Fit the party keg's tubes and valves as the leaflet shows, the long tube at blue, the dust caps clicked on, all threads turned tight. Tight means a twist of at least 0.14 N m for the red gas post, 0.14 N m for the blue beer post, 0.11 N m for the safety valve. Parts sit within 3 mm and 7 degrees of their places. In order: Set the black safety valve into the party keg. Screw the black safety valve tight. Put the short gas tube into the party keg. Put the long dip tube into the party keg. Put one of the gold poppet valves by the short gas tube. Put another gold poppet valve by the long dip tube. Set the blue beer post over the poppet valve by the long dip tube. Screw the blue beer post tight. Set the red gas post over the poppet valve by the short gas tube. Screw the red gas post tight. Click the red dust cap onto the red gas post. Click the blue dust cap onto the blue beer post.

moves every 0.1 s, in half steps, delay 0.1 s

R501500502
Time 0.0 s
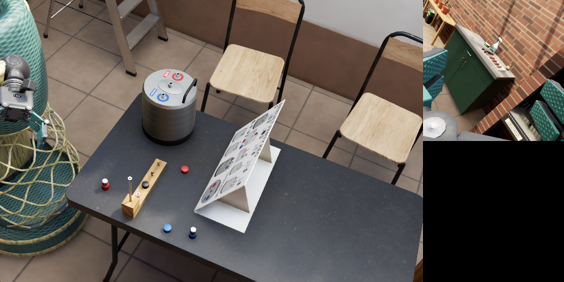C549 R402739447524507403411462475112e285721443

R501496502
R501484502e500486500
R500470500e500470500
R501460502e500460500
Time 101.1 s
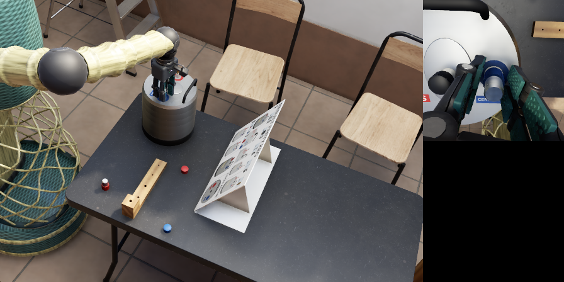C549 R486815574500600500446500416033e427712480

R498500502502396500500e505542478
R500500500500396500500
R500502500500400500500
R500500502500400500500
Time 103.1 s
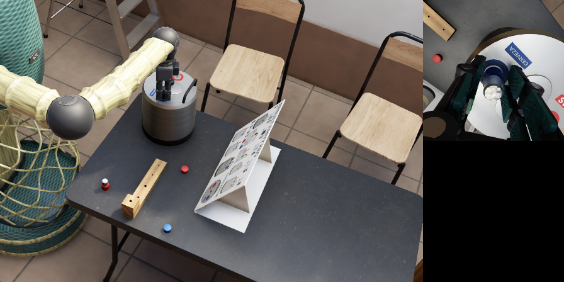C549 R486815574500600500485500599033e431740469

R500500500500458500500
R498498502500486500500
R498500502
R500500500500500500468
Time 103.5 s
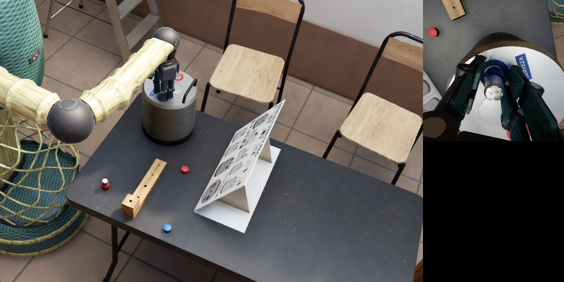C549 R486815574500600500452500588033e431743469

hold
hold
hold
R500500500500506500500
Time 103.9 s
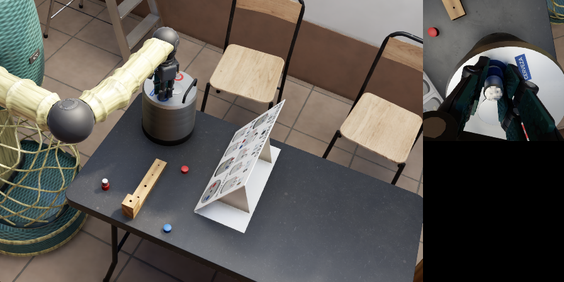C549 R486815574500600500452500588022e431743469

R500500500500532500500
R500500500500562500500
R500500500500582500500
R500500500498594500500e501488504
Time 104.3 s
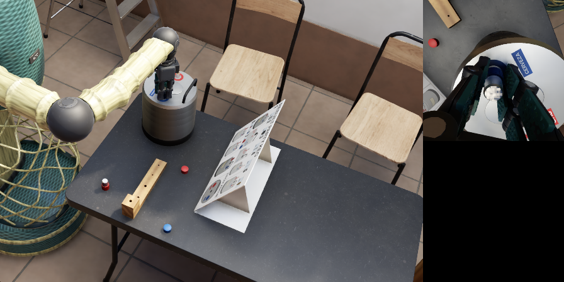C549 R486815574500600500475500597022e431741469

R500500500498598500500
R500500500500598500500
R500500500500600500500
R500500500498598500500
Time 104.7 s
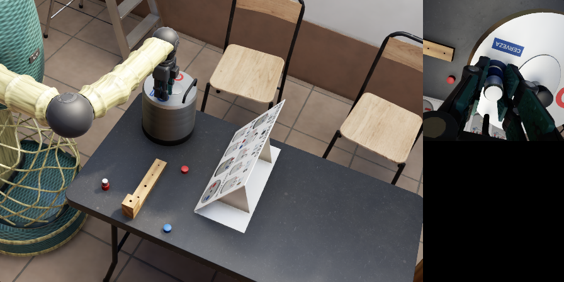C549 R486815574500600500547500588022e430738469

R500500500500598500500e499484506
R500500500500600500500
R500500500500600500500
R500500500500598500500
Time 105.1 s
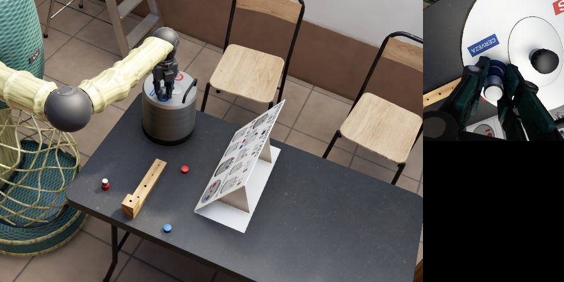C549 R486815574500600500595500531022e430733471

R500500500500600502500
R500500500500600502500e500484510
R500500500498598500500
R500500500500598500500
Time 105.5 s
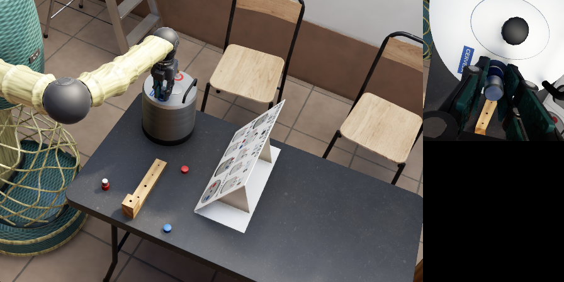C549 R486815574500600500590500456022e429728472

R500500500500600500500
R500500500498600502500
R500500500498600502500e499476513
R500500500500602500500
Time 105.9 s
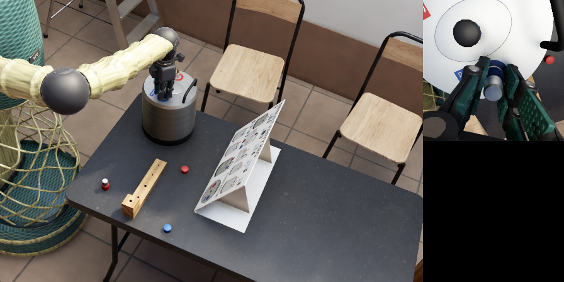C549 R486815574500600500534500406022e429722475

R500500500500602500500
R500500500498604500500
R500500500498604500500
R500502500498606500500
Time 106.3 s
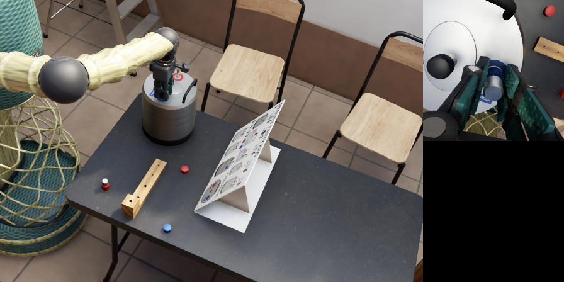C549 R486815574500600500457500410022e428715478

R500502500498604500500e495466524
R500502500498604500500
R500502500498600500500
R500502500498588502500
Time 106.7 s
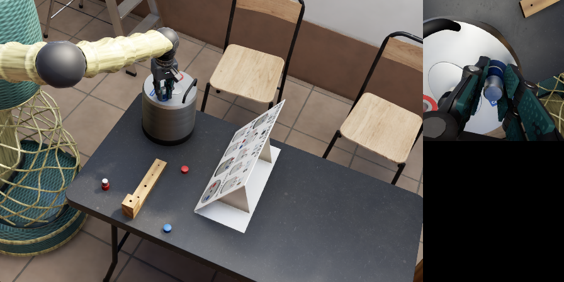C549 R486815574501600501405501469022e426706483

R500502500498568502500
R500502500498534500500
R500502500498510500500
hold
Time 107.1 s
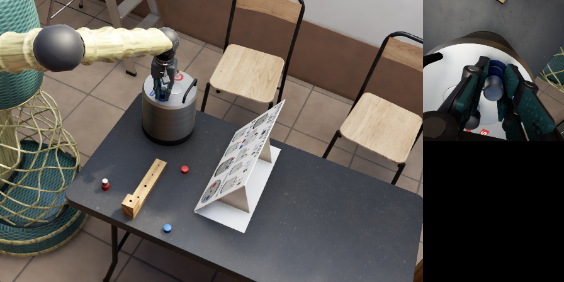C549 R486815574501600500402500518022e425700488

hold
R500500500500498500510
hold
hold
